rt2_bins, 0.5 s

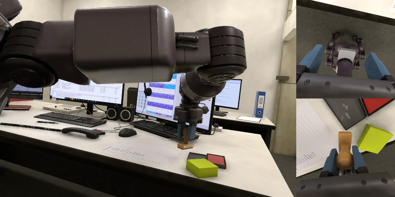R 706 -459 110, -1 0 -100, -30 -95 1, 30. L 526 82 276, 0 0 -100, 0 -100 0, 94. Camera -80 -614 294, 92 38 -8, 38 -92 8

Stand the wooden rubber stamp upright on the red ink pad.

0 153 86 128 129 128 200 186 128 128 128 128 128 128 0
